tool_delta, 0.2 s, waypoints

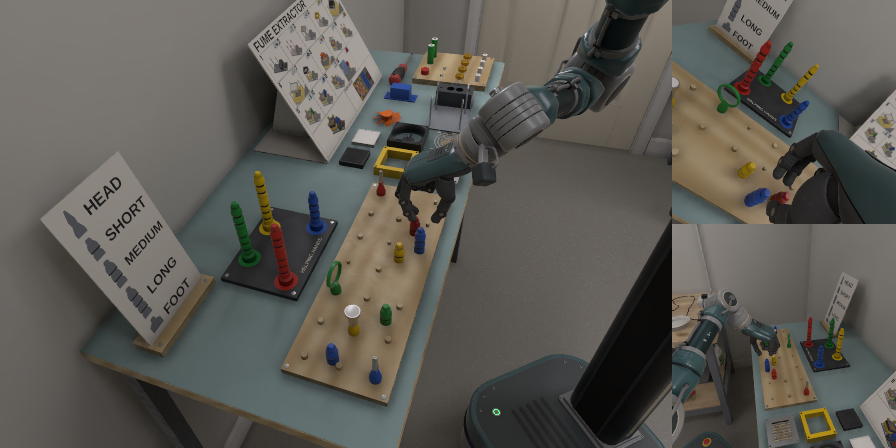R 111 563 597, -1 100 0, -93 -1 36, 22, tips 15 28 125, 24 65 125, 7 65 126, -10 41 66, -21 39 59. Base. Camera 1487, -5 69 72, 100 7 0

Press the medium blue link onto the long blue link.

R502502510500500499501t499500499i500501500r500500500l500501499 B500500500
